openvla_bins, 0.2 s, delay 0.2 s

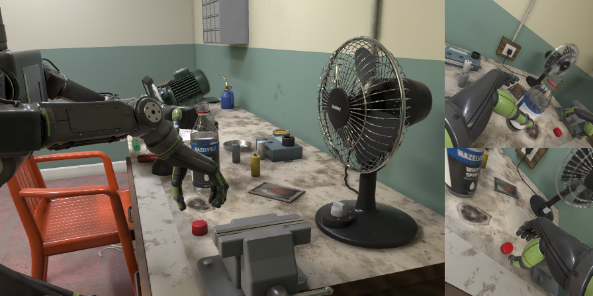R -52 113 829, 3 96 27, 93 -13 35, 52, tips 15 14 124, 21 80 125, 4 81 125, -12 81 122, -27 83 109. L -74 -55 1099, 37 55 -75, -93 23 -30, 96, tips 15 10 124, 21 -103 125, 4 -104 126, -13 -105 122, -28 -103 103. Camera 409, -3 -96 -28

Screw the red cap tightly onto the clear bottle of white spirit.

129 138 132 128 128 128 114 128 131 128 128 126 128 128 126 128 128 127 128 128 127 128 133 136 115 128 128 128 255 128 128 128 128 128 128 128 128 128 128 128 128 128 128 128
